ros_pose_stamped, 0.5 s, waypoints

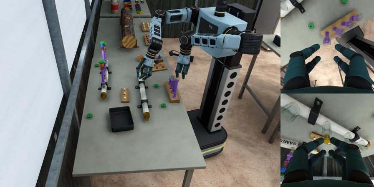R 576 48 128, 42 11 -90, -27 96 0, 13, tips 19 -15 130, 19 14 131, -19 11 130, -19 -11 130. L 384 201 204, 0 0 -100, -71 -71 0, 36, tips 19 26 131, 19 -26 131, -19 -26 131, -19 26 131. Base. Camera 1002 1162 904, -28 -74 -61, -94 34 2
right_pose: {position: {x: 0.5762, y: 0.0483, z: 0.1279}, orientation: {x: -0.132, y: 0.966, z: 0.029, w: 0.220}}
right_gripper: {position: 0.0128}
right_thumb: {thumb_x: 0.0186, thumb_y: -0.0151, thumb_z: 0.1305}
right_index: {index_x: 0.0186, index_y: 0.0139, index_z: 0.1309}
right_middle: {middle_x: -0.0186, middle_y: 0.0107, middle_z: 0.1299}
right_ring: {ring_x: -0.0186, ring_y: -0.0107, ring_z: 0.1299}
left_pose: {position: {x: 0.3840, y: 0.2010, z: 0.2036}, orientation: {x: 0.924, y: -0.382, z: 0.002, w: 0.000}}
left_gripper: {position: 0.0362}
left_thumb: {thumb_x: 0.0186, thumb_y: 0.0263, thumb_z: 0.1311}
left_index: {index_x: 0.0186, index_y: -0.0262, index_z: 0.1312}
left_middle: {middle_x: -0.0186, middle_y: -0.0262, middle_z: 0.1312}
left_ring: {ring_x: -0.0186, ring_y: 0.0260, ring_z: 0.1312}
base: {forward: 0.0000, left: 0.0000, turn_left: 0.000}

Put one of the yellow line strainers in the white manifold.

right_pose: {position: {x: 0.5788, y: 0.0490, z: 0.1264}, orientation: {x: -0.128, y: 0.966, z: 0.027, w: 0.222}}
right_gripper: {position: 0.0000}
right_thumb: {thumb_x: 0.0186, thumb_y: -0.0104, thumb_z: 0.1290}
right_index: {index_x: 0.0186, index_y: 0.0071, index_z: 0.1280}
right_middle: {middle_x: -0.0186, middle_y: 0.0081, middle_z: 0.1287}
right_ring: {ring_x: -0.0186, ring_y: -0.0081, ring_z: 0.1287}
left_pose: {position: {x: 0.3841, y: 0.2008, z: 0.2036}, orientation: {x: 0.924, y: -0.382, z: 0.002, w: 0.000}}
left_gripper: {position: 0.0368}
left_thumb: {thumb_x: 0.0186, thumb_y: 0.0265, thumb_z: 0.1312}
left_index: {index_x: 0.0186, index_y: -0.0265, index_z: 0.1313}
left_middle: {middle_x: -0.0186, middle_y: -0.0265, middle_z: 0.1313}
left_ring: {ring_x: -0.0186, ring_y: 0.0263, ring_z: 0.1313}
